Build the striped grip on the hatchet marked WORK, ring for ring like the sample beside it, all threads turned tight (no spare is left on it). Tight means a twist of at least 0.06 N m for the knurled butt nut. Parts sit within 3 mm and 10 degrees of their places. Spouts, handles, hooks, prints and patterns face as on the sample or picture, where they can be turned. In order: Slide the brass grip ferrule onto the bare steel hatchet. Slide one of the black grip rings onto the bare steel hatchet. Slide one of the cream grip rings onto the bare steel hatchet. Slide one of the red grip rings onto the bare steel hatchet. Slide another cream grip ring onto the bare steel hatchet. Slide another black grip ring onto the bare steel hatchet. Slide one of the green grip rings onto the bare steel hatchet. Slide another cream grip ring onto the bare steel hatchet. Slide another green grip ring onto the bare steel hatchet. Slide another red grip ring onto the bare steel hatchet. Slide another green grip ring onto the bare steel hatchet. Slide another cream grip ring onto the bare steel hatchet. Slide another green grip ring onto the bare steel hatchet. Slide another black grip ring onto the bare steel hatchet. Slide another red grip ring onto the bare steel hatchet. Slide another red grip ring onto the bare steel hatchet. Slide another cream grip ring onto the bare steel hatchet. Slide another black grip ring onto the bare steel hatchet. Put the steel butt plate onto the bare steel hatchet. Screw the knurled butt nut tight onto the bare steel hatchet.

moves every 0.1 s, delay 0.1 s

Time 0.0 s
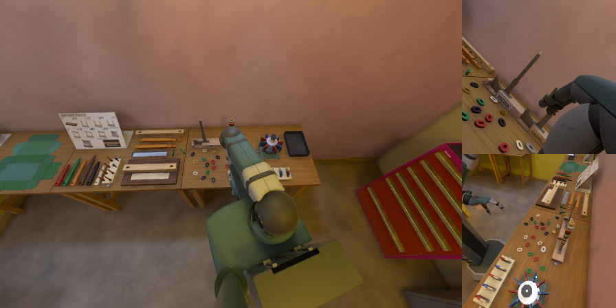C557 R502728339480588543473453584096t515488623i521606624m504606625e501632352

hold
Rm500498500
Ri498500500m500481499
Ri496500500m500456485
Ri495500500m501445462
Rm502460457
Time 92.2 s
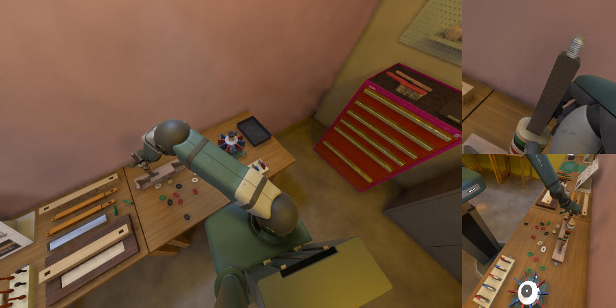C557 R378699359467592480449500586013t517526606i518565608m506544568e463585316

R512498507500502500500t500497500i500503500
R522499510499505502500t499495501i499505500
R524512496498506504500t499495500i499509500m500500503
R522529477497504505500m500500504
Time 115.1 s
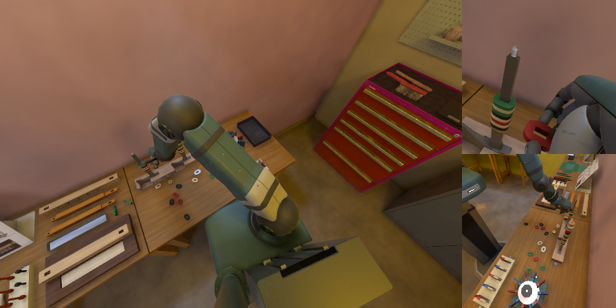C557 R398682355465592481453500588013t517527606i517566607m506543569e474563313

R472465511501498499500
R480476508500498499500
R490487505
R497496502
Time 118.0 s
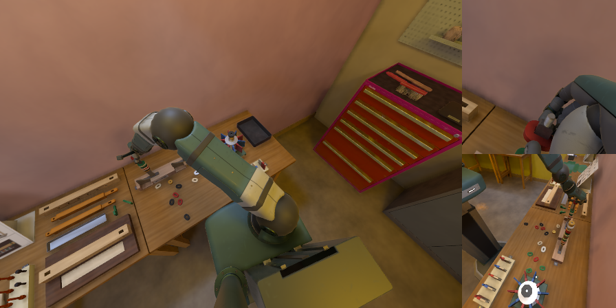C557 R377681358467592480448500585013t517527606i517566607m506543568e467573313

R500532500
R500521500
R501510500
hold
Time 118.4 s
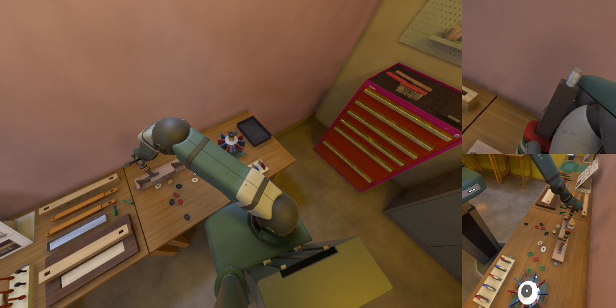C557 R377694357467592479448500585013t517527606i517566607m506543568e463582315

hold
Rt499500500
R500500500500499499500t499500500i500499500
R500500500501498498500t500498500i500502500
R502499501501499499500t500499500i500501500
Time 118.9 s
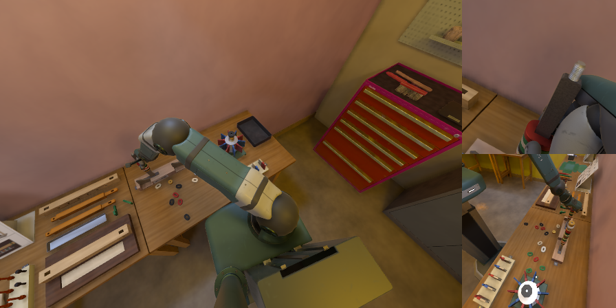C557 R377694358467592480448500585013t517526606i517566607m506543568e463582315

R511498507500502500500t500497500i500503500
R523498512499505501500t499495500i499505500
R536505511501503499500t498491501i498510500m500500503
R546515506503500496500i499508500m500500504
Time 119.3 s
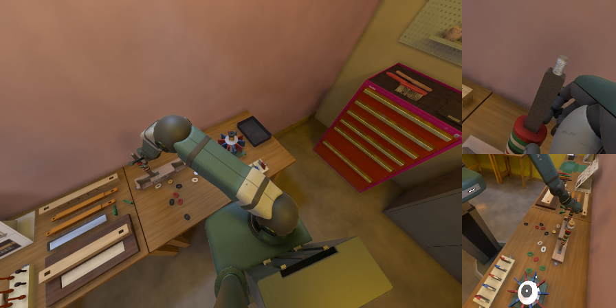C557 R380694360468593480449500586017t517524606i517568607m506543568e465580316

R552524501504497493500t500496500m500500504
R554529499505495492500m500500503
R556531497505495492500
R557531497505495492500
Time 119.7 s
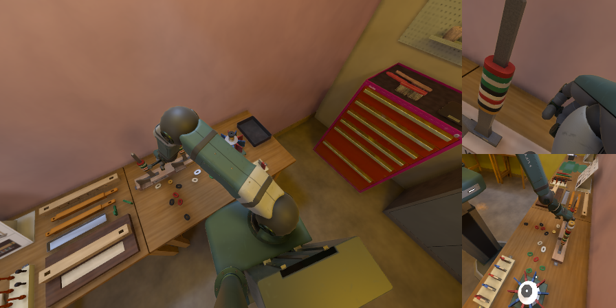C557 R403703361475596485447499585029t516516607i516577607m506543573e469577320

R556530497505494491500
R556531497505494491500
R556531497506495492500
R557531497506495492500
